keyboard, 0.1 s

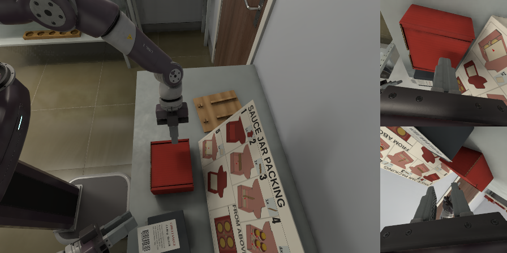R -162 609 41, 78 21 59, -53 72 44, 30. L -46 598 286, 4 88 -47, 99 1 11, 0. Base. Camera 734, 1 87 49, 100 -1 0

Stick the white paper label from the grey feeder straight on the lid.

R> a1 r4 s19 k6 q2 l3
